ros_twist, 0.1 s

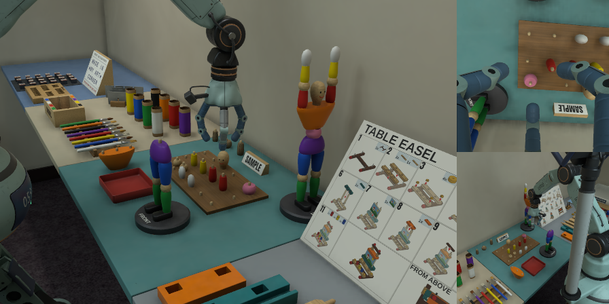R 521 50 180, -2 -1 -100, 12 99 -1, 61, tips 0 -39 146, 34 19 147, -33 19 146. Base. Camera 318 -963 593, 20 90 -40, 98 -20 2

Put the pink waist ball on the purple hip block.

twist: {linear: {x: 0.194, y: 0.066, z: -0.201}, angular: {x: 0.00, y: 0.00, z: 0.00}}
gripper: {position: 0.061}
thumb: {thumb_x: 0.000, thumb_y: 0.000, thumb_z: 0.000}
index: {index_x: 0.000, index_y: 0.000, index_z: 0.000}
middle: {middle_x: 0.000, middle_y: 0.000, middle_z: 0.000}
cmd_vel: {linear: {x: 0.000, y: 0.000}, angular: {z: 0.00}}
